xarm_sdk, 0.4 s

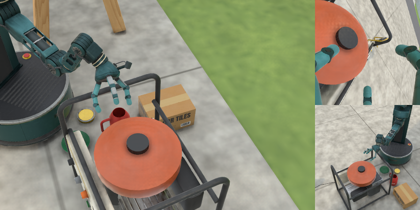R 723 -231 661, 56 -62 -54, -46 -78 42, 116, tips 0 -67 153, 57 33 153, -57 33 153. Camera 1221 -1034 1736, -25 61 -76, 92 39 1
arm.set_servo_cartesian([722.7, -230.8, 661.2, 142.2, -46.5, -1.2])
arm.set_gripper_position(666)
arm.move_thumb(0.0, -66.7, 152.6)
arm.move_index(57.1, 33.0, 152.6)
arm.move_middle(-57.2, 33.0, 152.6)

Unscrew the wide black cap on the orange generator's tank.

arm.set_servo_cartesian([767.2, -243.5, 630.7, 132.9, -51.3, 1.2])
arm.set_gripper_position(668)
arm.move_thumb(0.0, -66.9, 152.6)
arm.move_index(57.3, 33.2, 152.6)
arm.move_middle(-57.3, 33.2, 152.6)
